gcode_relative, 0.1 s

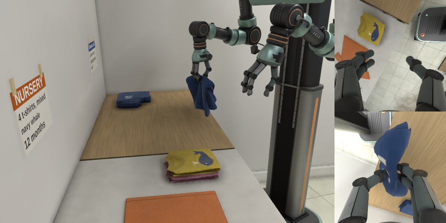R 271 -241 199, -8 -1 -100, 100 1 -8, 3, tips 0 -9 143, 12 10 145, -12 10 145. L 395 223 264, 26 -14 -96, -96 1 -26, 71, tips 0 45 146, 12 -43 146, -12 -44 147. Base. Camera 1075 845 518, -46 -82 -33, -87 50 -4

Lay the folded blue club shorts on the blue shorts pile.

T1 G91 G1 X0.8 Y-0.3 Z-0.3 A0.1 B0.1 C0.0 S0.0
T2 G91 G1 X0.9 Y-0.3 Z-0.3 A0.1 B0.1 C0.0 S71.5
M100 (base) 16.5 -20.9 -2.2
